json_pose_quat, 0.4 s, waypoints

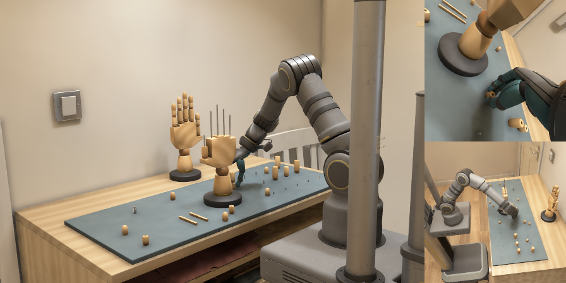R 512 -63 33, 0 0 -100, 60 80 0, 13, tips 13 26 105, 20 50 106, 6 52 106. Base. Camera -518 925 474, 73 -65 -21, -67 -75 -3
{"arm": {"position": [0.512, -0.063, 0.033], "rotation": [0.000, 0.317, 0.949, -0.001], "gripper": 0.013, "thumb": [0.013, 0.026, 0.105], "index": [0.020, 0.050, 0.106], "middle": [0.006, 0.052, 0.106]}, "base": [0.000, 0.000, 0.000]}

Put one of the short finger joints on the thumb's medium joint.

{"arm": {"position": [0.512, -0.062, 0.033], "gripper": 0.000, "thumb": [0.013, 0.032, 0.103], "index": [0.020, 0.044, 0.105], "middle": [0.006, 0.046, 0.104]}}
